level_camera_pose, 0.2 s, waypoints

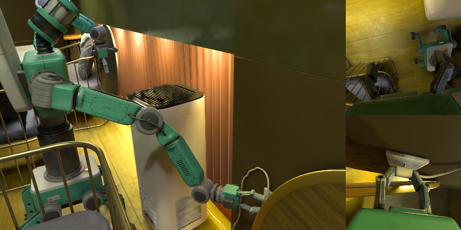R 266 672 776, 90 -1 -44, -1 -100 1, 39. L -424 355 1610, 0 100 0, 42 0 -91, 116. Base. Camera 1156, -2 38 93, 100 6 0
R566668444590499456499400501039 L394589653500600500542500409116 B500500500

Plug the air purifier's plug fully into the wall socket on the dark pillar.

R568668445590499456500400501030 B500499500
